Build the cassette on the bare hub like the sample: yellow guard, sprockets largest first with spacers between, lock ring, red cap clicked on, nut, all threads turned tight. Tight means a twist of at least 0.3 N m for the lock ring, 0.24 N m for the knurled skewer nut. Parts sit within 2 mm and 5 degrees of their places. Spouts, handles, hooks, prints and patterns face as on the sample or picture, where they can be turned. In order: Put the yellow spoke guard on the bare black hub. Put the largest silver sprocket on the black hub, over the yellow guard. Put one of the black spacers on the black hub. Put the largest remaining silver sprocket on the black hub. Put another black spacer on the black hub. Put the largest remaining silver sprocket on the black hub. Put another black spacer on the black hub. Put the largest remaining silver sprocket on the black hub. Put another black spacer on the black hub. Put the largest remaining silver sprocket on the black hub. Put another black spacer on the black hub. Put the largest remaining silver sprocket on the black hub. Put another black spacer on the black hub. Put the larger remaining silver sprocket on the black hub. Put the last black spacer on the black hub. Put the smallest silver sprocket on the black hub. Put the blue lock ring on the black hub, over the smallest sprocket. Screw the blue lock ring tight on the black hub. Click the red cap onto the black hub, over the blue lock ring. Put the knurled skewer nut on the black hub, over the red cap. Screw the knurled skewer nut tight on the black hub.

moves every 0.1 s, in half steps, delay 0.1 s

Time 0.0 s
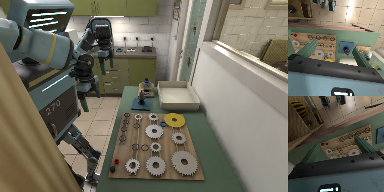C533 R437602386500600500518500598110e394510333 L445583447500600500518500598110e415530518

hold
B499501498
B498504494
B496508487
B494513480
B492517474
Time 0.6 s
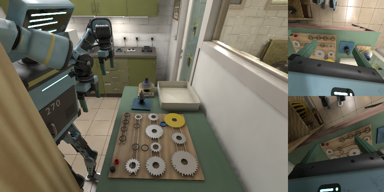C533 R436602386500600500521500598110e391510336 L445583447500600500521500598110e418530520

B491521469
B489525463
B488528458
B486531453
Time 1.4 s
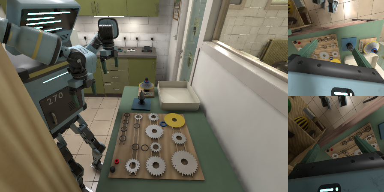C533 R425602395500600500545500589110e368510358 L450583452500600500545500589110e443530529

B483539441
B483539441
B484539441
B484539442
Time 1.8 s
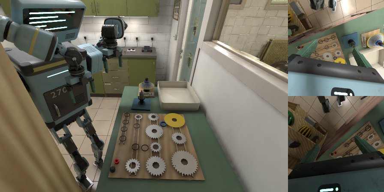C533 R420602402500600500558500581110e359510372 L453583454500600500558500581110e456530531

B484538443
B485535446
B486533450
B486530454
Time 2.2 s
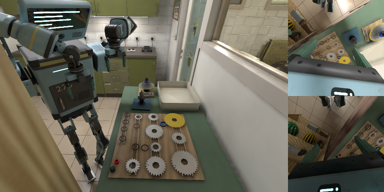C533 R416602410500600500571500570110e350510391 L457583455500600499571500570110e473530531

B488527458
B489525462
B491521468
B492517475
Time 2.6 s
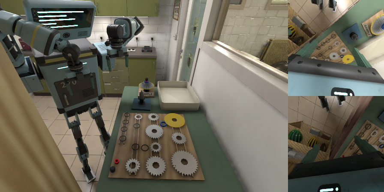C533 R413602416500600500580500560110e346510406 L460583456500600500580500560110e486530529

B494513481
B496508486
B498504493
hold
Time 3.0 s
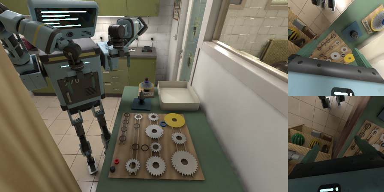C533 R412602419500600500583500555110e345510413 L462583456500600499583500555110e492530527

hold
hold
hold
R504502504502500498500 L502496502
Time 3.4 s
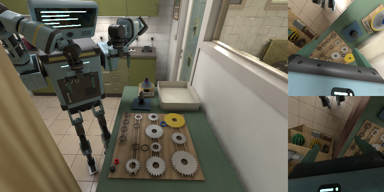C533 R412602419500600500583500555110e344510413 L462583456500600499583500555110e492530527

R525508517509500485500e498516466 L507478514498492498500
R550514531520500469500e492534432 L513456525496484496500
R571520546530500454500e495554408 L520434541494476494500
R585522556535498446494e505570402 L523422553492470494500
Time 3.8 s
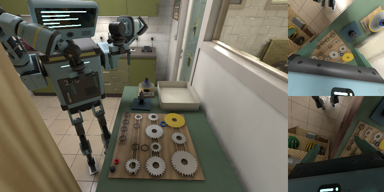C533 R420604424515598510582482554110e344517401 L464576460502600497579500561110e491531534

R595520561539498440500e515576411 L525420563488468495500
R595520563541500440481 L530428567486466495500
R589516561539500442500 L534438566486468497500
R583518558537498444470 L536452566486470499500
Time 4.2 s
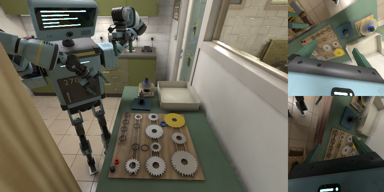C533 R437608435549581533567441545090e347528389 L468561472507599489564504576110e489533546

R585514558539498442500e576552494 L538460566484470499500
R587512557539498440460e588578489 L542468568482468501500e503558552
R585512554539500440472 L546480570480468503500e499562556
R579508550537500442474 L546488570478470503474e497564556
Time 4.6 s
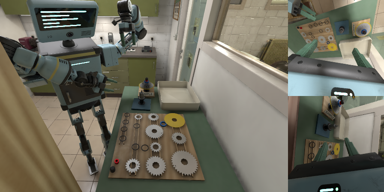C533 R455612448574543552535410524046e363540386 L476553486510597479545514588110e490544557

R556508537528502456500 L543498558482476503500e495558550
R533506524517502473500 L538506544484480505500e488548543
R521502515511500483500 L534508538486482505484e484544541
R515504509507500490500 L532514536486482505500e486544535
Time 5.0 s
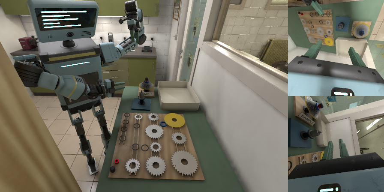C533 R467613456583506556505400504020e376563384 L486552499512594467527529592084e489557568

R508502504504500494500 L534516536486484505500e488548533
R502500502 L536520534488486505500e488548529
L536524530488486507500e476540533
L538530530486484507500e453532549
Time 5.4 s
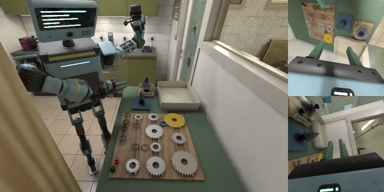C533 R469613457582500557500400500020e378568384 L494556507512590458514540590070e485570577

L542536532484482509500e431522560
L546546530485482511500e421512558
L554560527485482513500e428516546
L561572523485480515500e448526533
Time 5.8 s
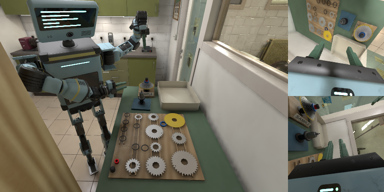C533 R469613458583500557499400500020e377568384 L503564514511585449499552586070e470574589

L565582511485480519500
L564584499487482519500
L559588483493484518500
L553588471497484516500
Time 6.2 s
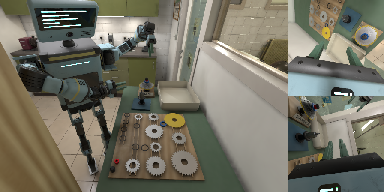C533 R469613457583500556500400500020e377568384 L516580515508581442482559579070e466578591

L548586457501486516500
L543580448507488516500
L539576436511490515500
L534570426513490513500
